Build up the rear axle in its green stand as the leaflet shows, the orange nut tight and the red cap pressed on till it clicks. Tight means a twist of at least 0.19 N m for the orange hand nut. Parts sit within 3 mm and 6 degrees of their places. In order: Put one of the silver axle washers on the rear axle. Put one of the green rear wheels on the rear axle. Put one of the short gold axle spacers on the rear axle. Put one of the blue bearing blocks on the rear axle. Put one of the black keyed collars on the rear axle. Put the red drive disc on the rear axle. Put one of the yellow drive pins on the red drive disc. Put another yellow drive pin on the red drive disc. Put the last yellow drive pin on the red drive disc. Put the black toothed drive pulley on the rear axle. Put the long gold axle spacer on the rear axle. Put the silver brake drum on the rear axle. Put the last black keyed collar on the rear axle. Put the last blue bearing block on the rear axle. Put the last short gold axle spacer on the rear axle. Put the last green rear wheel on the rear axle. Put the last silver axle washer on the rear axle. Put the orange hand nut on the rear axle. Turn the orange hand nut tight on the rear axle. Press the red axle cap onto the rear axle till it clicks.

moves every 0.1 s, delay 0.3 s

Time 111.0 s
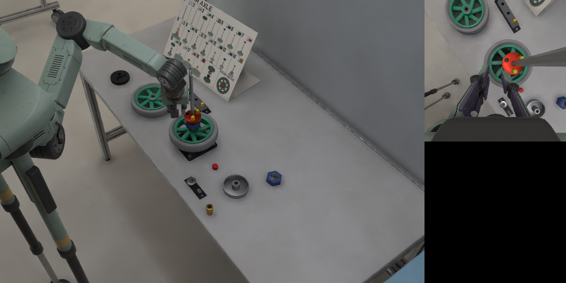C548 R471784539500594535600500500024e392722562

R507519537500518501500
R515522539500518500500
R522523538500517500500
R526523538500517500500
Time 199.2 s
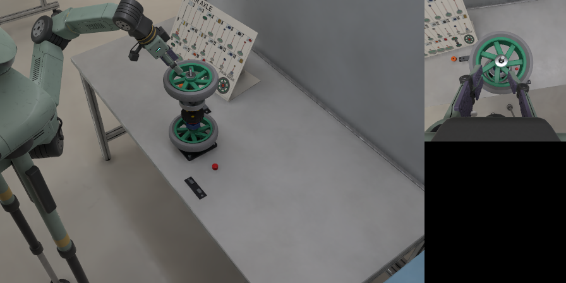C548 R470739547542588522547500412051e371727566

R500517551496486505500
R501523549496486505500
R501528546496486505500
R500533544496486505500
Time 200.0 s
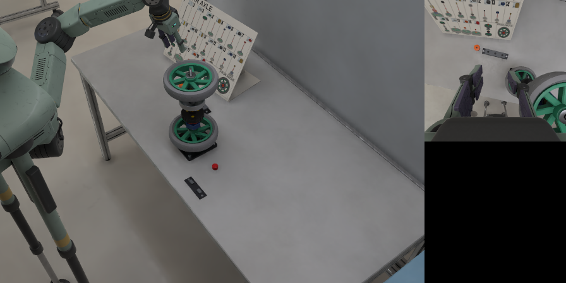C548 R470753587519596522576499435051e376731567

R500547528495487503500
R501548526495487502500
R501548526495488502500
R501547526495488502500
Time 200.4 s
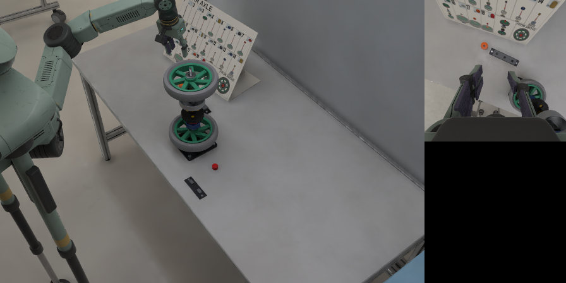C548 R470773603509598516588500453051e382741570

R501547527495488502500
R501547526495488502500
R500547526495488501500
R501541523496489500500
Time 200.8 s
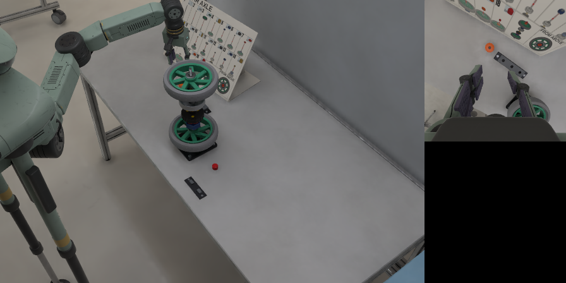C548 R470794614503600509596500471051e389750570

R500534519497491500500
R501521512498495500500
hold
hold
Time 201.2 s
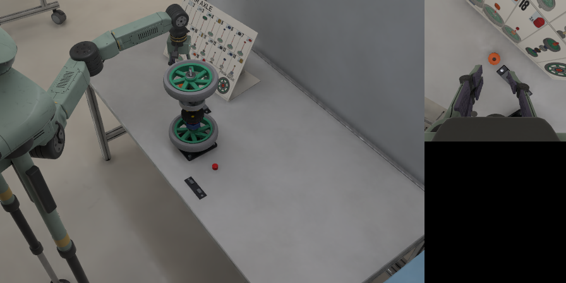C548 R470812624500600501599500487051e399758569

hold
R500500500
R500506500
R500516500
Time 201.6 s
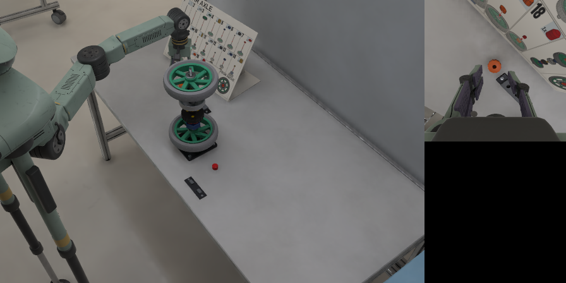C548 R470816626500600500599500490051e401759569

R499524500
R499526500
R500522500
R500515500
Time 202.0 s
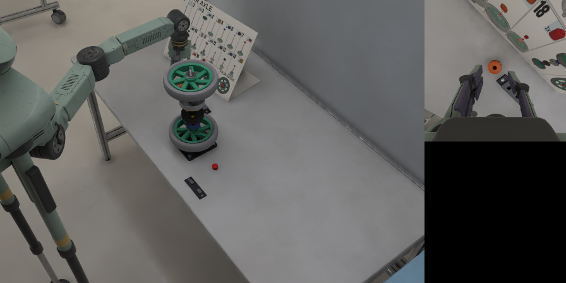C548 R470819626500600500599500490051e400760569

R500510499
R500505500
R500502500
R500501500
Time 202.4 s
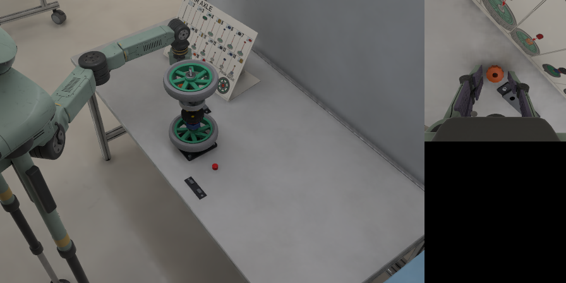C548 R469829626500600500599500490051e400765568

hold
R500500500500499500476
hold
hold
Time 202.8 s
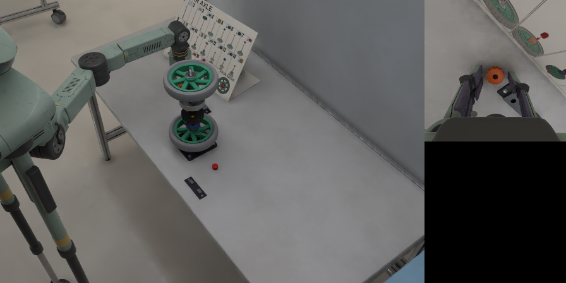C548 R469830626500600500599500490051e400766568

hold
hold
hold
hold
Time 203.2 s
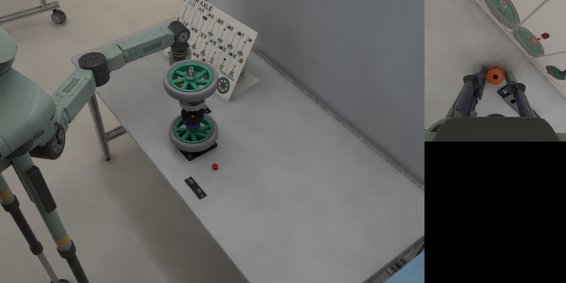C548 R469830626500600500600500491036e400766568

hold
R500498500
R500488499
R501475496500498500500
